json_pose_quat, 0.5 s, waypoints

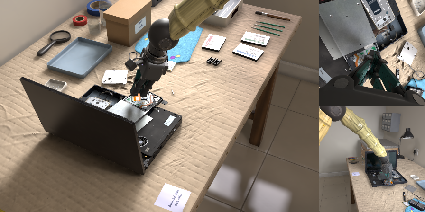R 716 -630 71, 29 -19 -94, -9 -98 17, 0. Camera 916 316 860, -20 -72 -66, -96 28 -1
{"arm": {"position": [0.716, -0.630, 0.071], "rotation": [0.093, 0.983, -0.030, 0.153], "gripper": 0.000}}

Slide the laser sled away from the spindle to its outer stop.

{"arm": {"position": [0.715, -0.632, 0.059], "rotation": [0.094, 0.983, -0.030, 0.153]}}
